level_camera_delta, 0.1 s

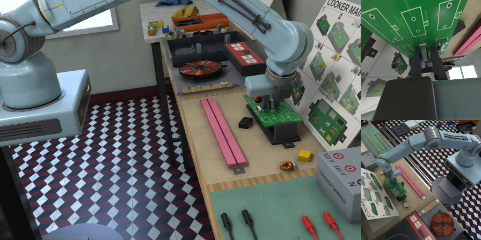R 194 407 860, -5 91 42, -99 0 -11, 19. Camera 469, -5 45 89, 99 10 0

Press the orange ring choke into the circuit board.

R501480498500499499500
